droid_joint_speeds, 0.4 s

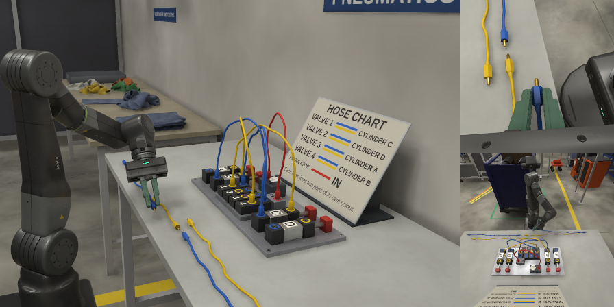R joints -41 9 110 -28 90 -34, 342 27 51, -1 -64 -77, -99 11 -8, 14. Torso joints 282. Base. Camera 69 -1106 551, 39 87 -30, 92 -40 2

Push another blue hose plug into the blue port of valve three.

[0.40, -0.21, -0.19, 0.14, -0.21, 0.03, 1.00, 0.000, 0.000, 0.000, 0.000]
